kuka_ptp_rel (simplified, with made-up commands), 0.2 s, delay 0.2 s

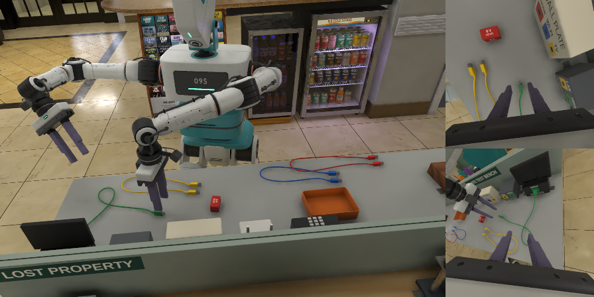R joints 121 86 -110 100 -55 73 3, 458 -350 170, 31 58 -75, 24 -81 -53, 44. L joints 105 -7 -111 55 115 -81 -32, 523 -54 68, 0 0 -100, 100 1 0, 44. Torso joints 269. Base. Camera 1158 304 762, -79 -18 -59, -19 98 -5

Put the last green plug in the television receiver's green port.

L: PTP_REL {A1 -2.10, A2 -0.18, A3 -0.52, A4 0.15, A5 -1.49, A6 1.61, A7 0.47}
L: GRIP(31.7)
